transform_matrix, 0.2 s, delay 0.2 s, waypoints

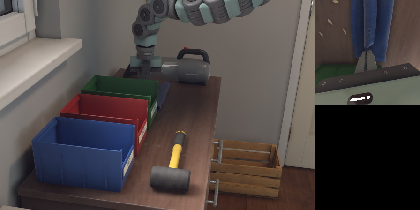R 529 -19 886, 0 -1 -100, -97 -26 1, 4. Camera 235 1401 1479, 16 -90 -40, -98 -18 3
matrix: 0.259 -0.966 -0.005 0.529 -0.966 -0.259 -0.006 -0.019 0.004 0.006 -1.000 0.886; gripper: 0.004

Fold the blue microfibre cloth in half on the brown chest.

matrix: 0.260 -0.966 0.001 0.534 -0.966 -0.260 -0.003 -0.019 0.003 0.000 -1.000 0.874; gripper: 0.028
